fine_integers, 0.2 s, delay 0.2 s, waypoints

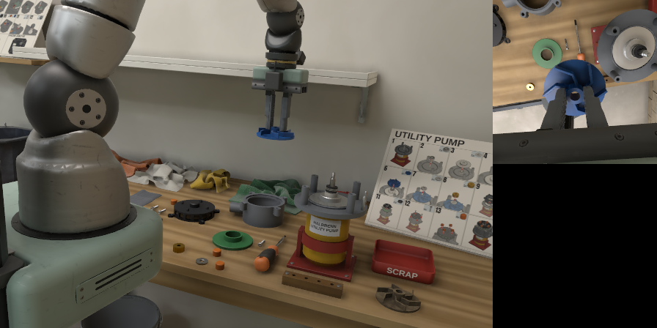R 491 -83 307, 1 0 -100, 8 -100 0, 21. Base. Camera -325 -480 448, 84 48 -25, 51 -86 7
49086,-8274,30653,31372,1296,105,2133,0,0,0

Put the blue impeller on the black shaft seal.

52050,-18810,31362,31428,1493,-116,142,4,-18,-4
